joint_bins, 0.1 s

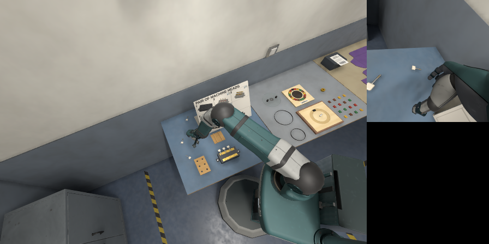R joints 27 74 91 -16 0, 555 -237 72, -10 5 -99, 89 -45 -11, 51, tips 15 2 125, 15 92 125, 6 44 74. Torso joints 969. Base. Camera 337 203 1205, 25 -43 -87, -95 -29 -13

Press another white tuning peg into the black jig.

126 134 115 136 126 135 128 128 128 128 128 128 128 128 128 128 128 128 128
